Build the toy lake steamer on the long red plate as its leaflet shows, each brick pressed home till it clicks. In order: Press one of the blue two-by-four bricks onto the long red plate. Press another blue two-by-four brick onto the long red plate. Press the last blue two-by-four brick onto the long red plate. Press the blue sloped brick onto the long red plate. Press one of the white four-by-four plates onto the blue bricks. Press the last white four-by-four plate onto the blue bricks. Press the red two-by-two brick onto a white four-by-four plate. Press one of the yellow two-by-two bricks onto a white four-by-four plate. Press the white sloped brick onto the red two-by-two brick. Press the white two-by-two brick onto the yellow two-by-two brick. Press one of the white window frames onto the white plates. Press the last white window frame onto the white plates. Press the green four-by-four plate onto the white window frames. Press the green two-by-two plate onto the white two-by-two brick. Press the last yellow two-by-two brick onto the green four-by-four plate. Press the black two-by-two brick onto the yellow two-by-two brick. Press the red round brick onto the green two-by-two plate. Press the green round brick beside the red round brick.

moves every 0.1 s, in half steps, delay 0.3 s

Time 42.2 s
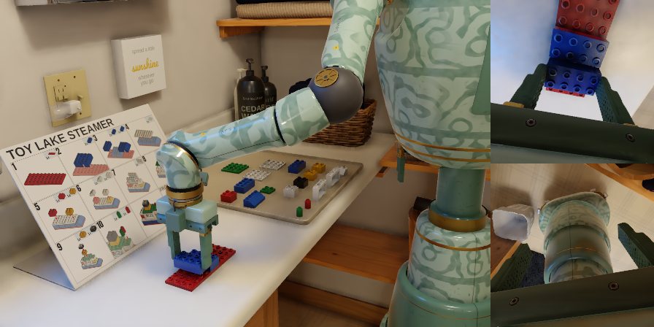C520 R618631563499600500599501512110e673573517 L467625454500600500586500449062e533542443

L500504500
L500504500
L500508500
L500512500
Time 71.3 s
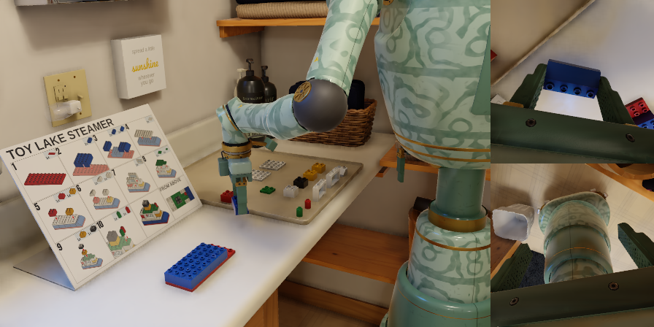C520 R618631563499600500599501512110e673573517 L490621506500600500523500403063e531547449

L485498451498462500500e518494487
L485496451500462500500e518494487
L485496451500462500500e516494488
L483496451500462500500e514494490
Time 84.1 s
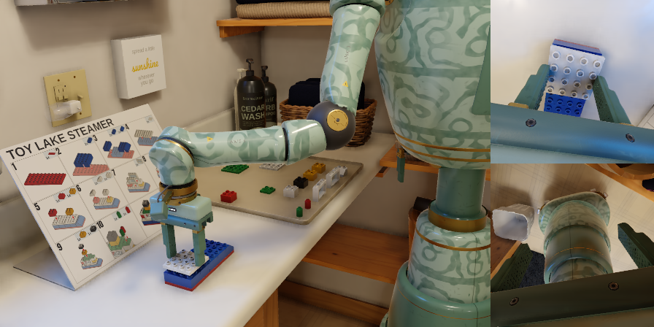C520 R618631563499600500599501512110e673573517 L465621451500600500413500549056e536560464

L500504500
L502508500
L502512500502500498500
L500516500505500497500
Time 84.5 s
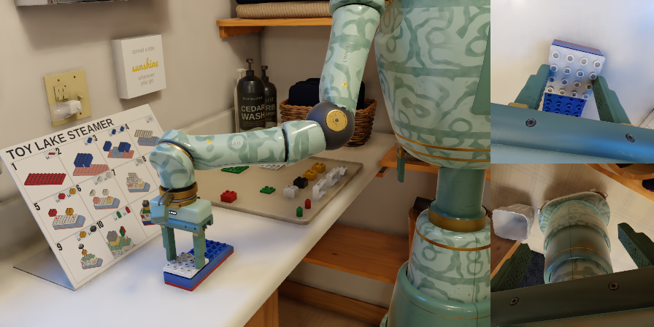C520 R618631563499600500599501512110e673573517 L465622451500600500412500548056e535561464

L500522500507500495500
L500526500509500495500
L500530500509500495500
hold
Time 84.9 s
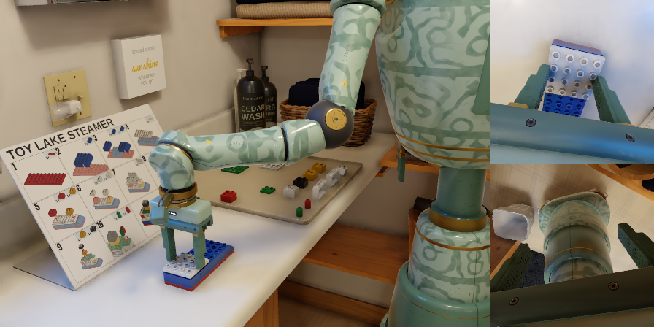C520 R618631563499600500599501512110e673572517 L465623451501600502412500548057e534560464

L500530500
L502530500496500501500
L502530500491500505500
L502530500489500506500
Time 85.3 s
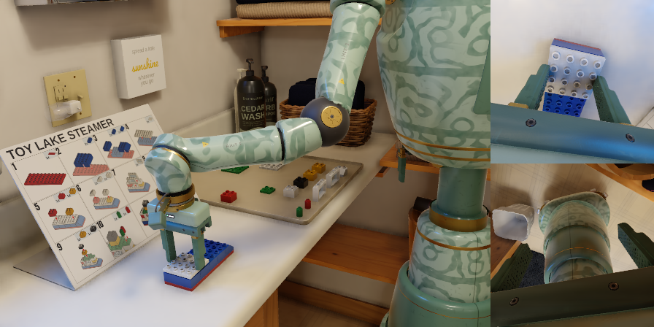C520 R618631563499600500599501512110e673573517 L465623451503600506412500548057e532559464

L502530502489500504500
L502530502491500503500
L502526500498500500500
L502520500505500497500
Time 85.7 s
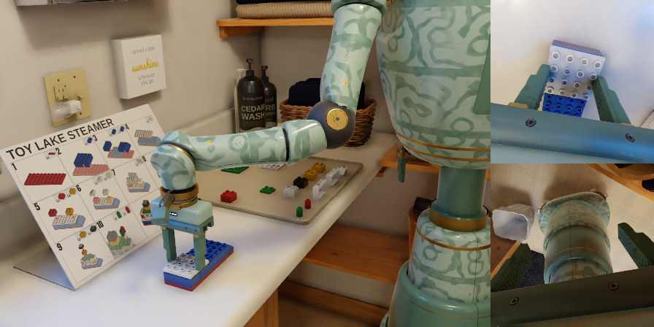C520 R618631563499600500599501512110e673573517 L465623451498600498412499548057e536561465

L500514500507500495500
L500508500507500495500
L500504500
L502502500
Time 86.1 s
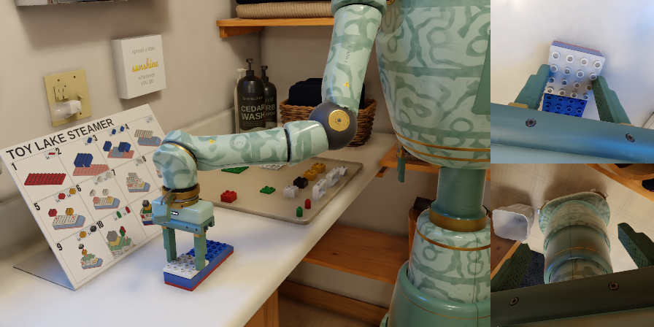C520 R618631563499600500599501512110e673573517 L465623451499600498412500548057e536561464

hold
hold
L502506500502500498500
L502508500
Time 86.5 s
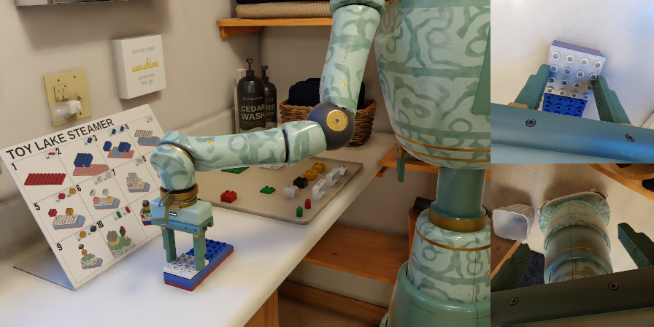C520 R618631563499600500599501512110e673573517 L465623451499600500412500548057e536561464

L502514500507500497500
L500518500509500495500
L500522500511500494500
L500526500509500493500
hold
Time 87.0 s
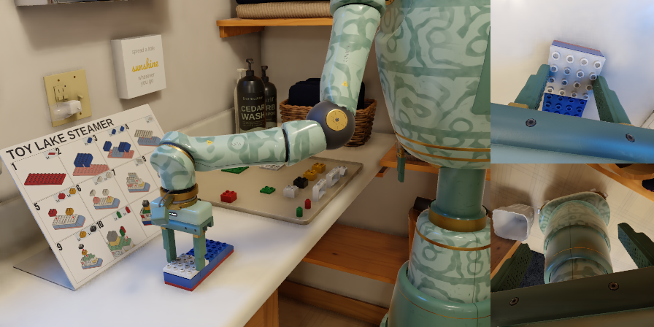C520 R618631563499600500599501512110e673573517 L465623451500600500412500548057e535560464

hold
L502526500500500500500
L502526500493500503500
L502528500489500504500
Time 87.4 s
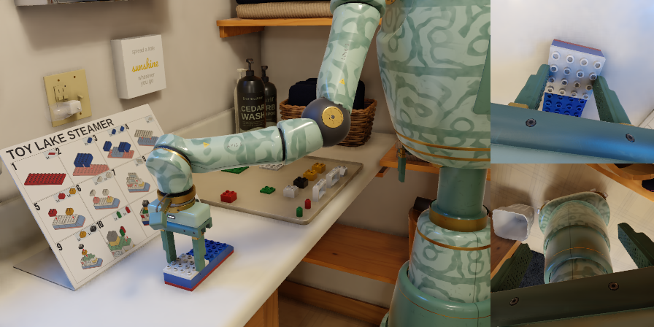C520 R618631564499600500599501512110e673573517 L465624451502600505412500548057e533559464

L502528502487500506500
hold
L502526500
L502520500502500498500
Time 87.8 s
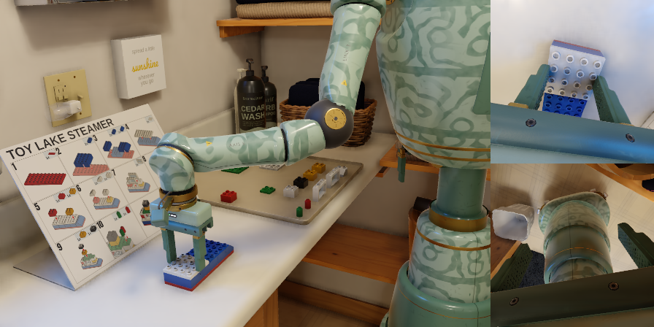C520 R618631563499600500599501512110e673573517 L465624451499600499412500548057e535561464

L500514500507500497500
L500508500
L502504500
L502504500502500498500
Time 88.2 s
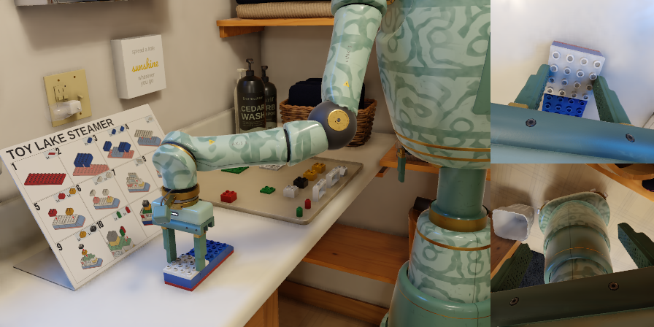C520 R618631563499600500599501512110e673573517 L465624451499600498412500548057e536561464

hold
hold
L502502500500500498518
hold
